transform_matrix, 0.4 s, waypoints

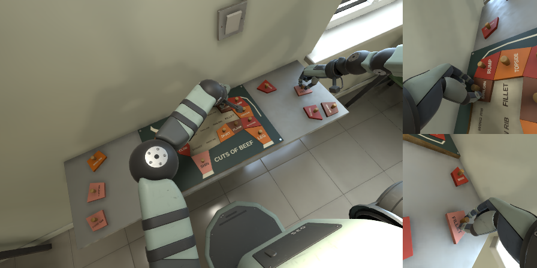R 509 -452 23, 1 -1 -100, 94 34 0, 3, tips 13 27 105, 14 49 106, 5 37 60, -9 34 54. L 584 -119 36, 0 0 -100, -72 69 0, 13, tips 13 -21 105, 12 -57 106, 5 -36 61, -8 -34 54. Base. Camera 231 108 649, 40 -13 -91, -44 -90 -6
right matrix: -0.343 0.939 0.008 0.509 0.939 0.343 -0.007 -0.452 -0.009 0.005 -1.000 0.023; gripper: 0.003; thumb: 0.013 0.027 0.105; index: 0.014 0.049 0.106; middle: 0.005 0.037 0.060; ring: -0.009 0.034 0.054
left matrix: -0.692 -0.722 -0.005 0.584 -0.722 0.692 -0.002 -0.119 0.004 0.002 -1.000 0.036; gripper: 0.013; thumb: 0.013 -0.021 0.105; index: 0.012 -0.057 0.106; middle: 0.005 -0.036 0.061; ring: -0.008 -0.034 0.054
base: 0.000 0.000 0.000

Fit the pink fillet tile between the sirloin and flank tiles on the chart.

right matrix: -0.346 0.938 0.002 0.509 0.938 0.346 -0.001 -0.447 -0.002 0.001 -1.000 0.051; gripper: 0.000; thumb: 0.013 0.031 0.104; index: 0.014 0.047 0.105; middle: 0.005 0.037 0.061; ring: -0.009 0.034 0.053
left matrix: -0.692 -0.721 -0.004 0.583 -0.721 0.692 -0.002 -0.119 0.004 0.002 -1.000 0.055; gripper: 0.014; index: 0.012 -0.058 0.106; middle: 0.005 -0.036 0.062; ring: -0.008 -0.034 0.055
